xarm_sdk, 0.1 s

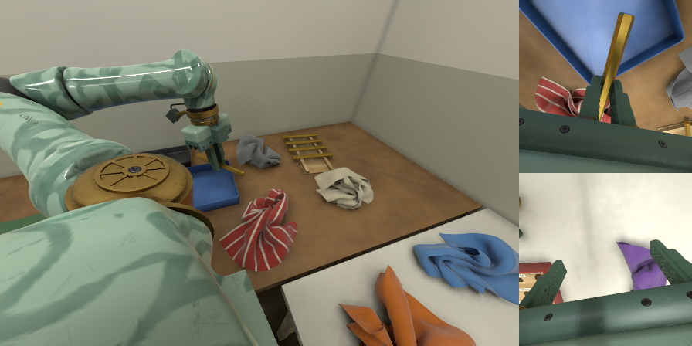R 303 -360 182, 0 1 -100, 0 100 1, 110. L 256 448 116, 5 -10 -99, 85 53 -1, 13. Base. Head 62 42. Camera 184 74 412, 35 66 -67, 88 -47 0
right.set_servo_cartesian([302.7, -360.3, 181.6, 179.6, -0.1, 180.0])
right.set_gripper_position(850)
left.set_servo_cartesian([256.3, 448.3, 116.1, -179.4, 6.5, 122.3])
left.set_gripper_position(104)
base.move(0.0, 0.0, 0.0)
head.move(62.0, 42.1)

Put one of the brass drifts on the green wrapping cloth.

right.set_servo_cartesian([302.1, -360.5, 181.7, 179.6, -0.1, 180.0])
left.set_servo_cartesian([255.7, 448.2, 116.9, -179.5, 6.5, 122.3])
left.set_gripper_position(61)
base.move(-8.9, -3.7, 3.5)
head.move(62.0, 42.0)
